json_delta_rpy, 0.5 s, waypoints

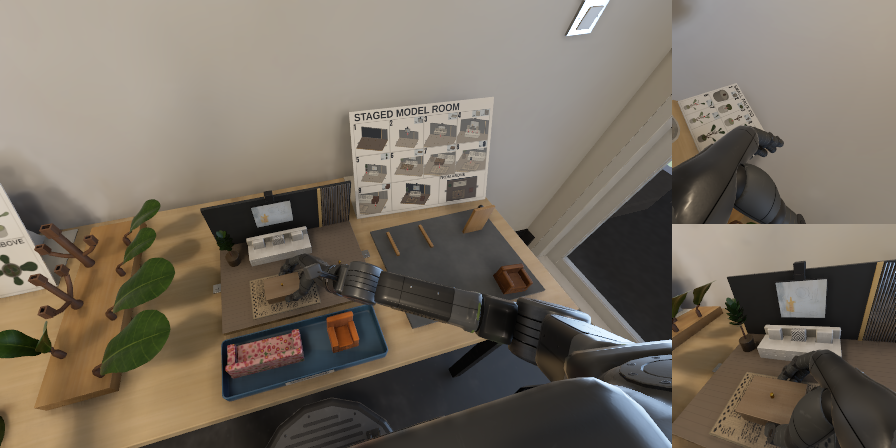R 418 10 25, -1 69 -72, 100 0 -1, 48, tips 15 16 124, 24 80 125, 6 78 125, -10 43 56, -22 42 51. L 248 485 377, 81 -57 13, -57 -82 -4, 96, tips 15 12 123, 21 -106 124, 4 -106 125, -13 -107 122, -28 -104 102. Base. Head -14 50. Camera 64 -18 665, 62 -16 -77, -25 -97 0

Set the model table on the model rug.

{"right": {"position": {"x": -0.1, "y": 0.5, "z": -2.2}, "grip": 0.54, "thumb": {"thumb_x": 0.0, "thumb_y": -2.0, "thumb_z": 0.0}, "index": {"index_x": 0.2, "index_y": 2.3, "index_z": -0.2}, "middle": {"middle_x": 0.2, "middle_y": 2.4, "middle_z": 0.0}, "ring": {"ring_x": -0.1, "ring_y": 0.2, "ring_z": -0.1}, "little": {"little_x": 0.4, "little_y": 0.0, "little_z": -0.1}}, "left": {"position": {"x": -0.1, "y": -0.1, "z": 0.0}}, "base": {"forward": 0.0, "left": 0.1, "turn_left": 0.0}}
